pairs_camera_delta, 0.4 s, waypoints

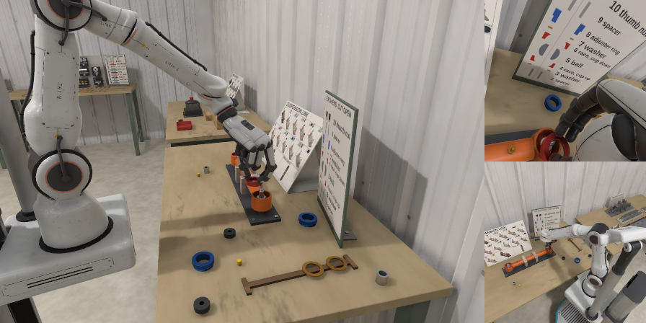R 39 41 961, 1 93 38, 89 17 -43, 28, tips 22 42 176, 33 90 177, 9 93 178, -15 61 79, -31 60 72. Base. Camera 549, -3 -92 -38

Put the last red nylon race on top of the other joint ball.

position x=+23 y=+5 z=-8 rotation rx=-0.3 ry=+0.5 rz=-0.8 grip=-15 thumb thumb_x=+0 thumb_y=+10 thumb_z=-3 index index_x=+0 index_y=-2 index_z=+0 middle middle_x=+1 middle_y=-6 middle_z=-2 ring ring_x=+0 ring_y=+0 ring_z=+0 little little_x=+1 little_y=+0 little_z=+0 | base forward=+0 left=+0 turn_left=+0.0
